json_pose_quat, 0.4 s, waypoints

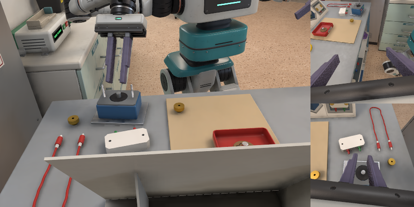R 440 -505 129, 55 -32 -77, -52 -86 -1, 26. L 450 110 188, -8 -82 -56, -100 4 9, 128. Camera 1065 -589 449, -80 24 -55, 32 95 -6
{"right": {"position": [0.440, -0.505, 0.129], "rotation": [0.083, 0.907, -0.255, 0.325], "gripper": 0.026}, "left": {"position": [0.450, 0.110, 0.188], "rotation": [0.364, 0.625, -0.624, 0.295], "gripper": 0.128}}

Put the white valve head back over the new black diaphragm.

{"right": {"position": [0.524, -0.514, 0.124], "rotation": [0.020, 0.930, -0.136, 0.341], "gripper": 0.066}, "left": {"position": [0.451, 0.110, 0.188]}}
